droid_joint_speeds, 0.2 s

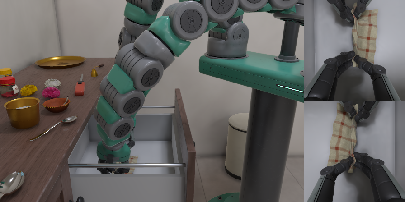R joints 13 19 -19 29 130 11 -77, 610 -168 600, 31 24 -92, 85 -51 15, 0, tips 0 -9 146, 12 4 147, -12 3 147. L joints -1 26 -11 13 35 18 -44, 677 -74 602, -13 -37 -92, -75 64 -15, 0, tips 0 7 146, 12 -6 148, -12 -6 147. Camera 982 582 1102, -53 -77 -35, -82 57 -1

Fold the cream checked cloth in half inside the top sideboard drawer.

[-0.03, -0.01, -0.01, 0.01, 0.04, 0.01, 0.00, 0.87, 0.000, -0.067, 0.013, 0.000, 0.073, 0.011, 0.000, 0.078, 0.011, 0.01, -0.01, 0.00, 0.02, 0.03, -0.01, -0.04, 0.87, 0.000, 0.082, 0.016, 0.000, -0.077, 0.011, 0.000, -0.073, 0.009]
